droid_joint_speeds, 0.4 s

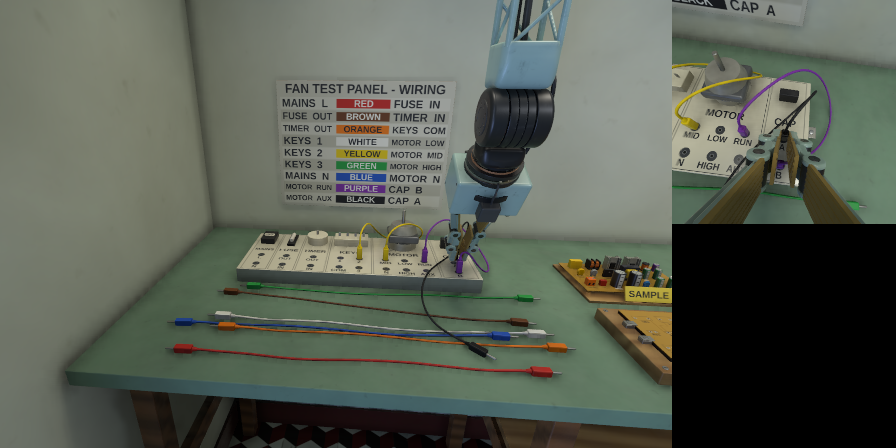R joints 78 51 129 12 -30 0, 151 -737 76, 0 -50 -86, -100 0 0, 11. Torso joints 241. Base. Camera 361 2 416, 8 -93 -36, -100 -8 1

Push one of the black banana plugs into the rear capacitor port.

[0.00, 0.04, -0.01, -0.01, -0.02, 0.01, 1.00, 0.000, 0.000, 0.000, 0.000]
